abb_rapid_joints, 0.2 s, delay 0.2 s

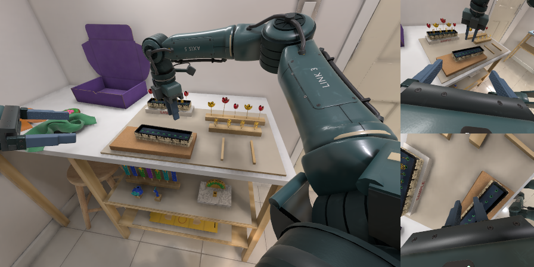R joints 118 33 -120 75 -71 86 125, 554 -256 904, 2 -12 -99, -100 0 -2, 28. L joints 57 20 -25 85 -86 82 -41, 538 28 972, 7 -92 -38, -100 -7 0, 110. Torso joints 242. Base. Head -35 37. Camera 100 -50 1185, 65 -46 -60, -58 -82 0
T_ROB_R: MoveAbsJ [118.1,33.2,-120.2,75.3,-70.6,86.4,125.0], vmax, fine, tool0;
T_ROB_R: g_MoveTo 28.5;
T_ROB_L: MoveAbsJ [57.2,19.6,-25.4,85.3,-85.8,81.6,-41.0], vmax, fine, tool0;
T_ROB_L: g_MoveTo 110.0;
Set_torso [242.3];
Set_base [0.0,0.0,0.0];
Set_head [-35.3,36.9];

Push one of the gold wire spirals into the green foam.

T_ROB_R: MoveAbsJ [124.9,47.0,-124.1,92.7,-83.0,81.7,94.5], vmax, fine, tool0;
T_ROB_L: MoveAbsJ [57.3,19.5,-25.4,85.3,-85.8,81.6,-40.9], vmax, fine, tool0;
Set_torso [241.5];
Set_base [0.0,0.2,0.0];
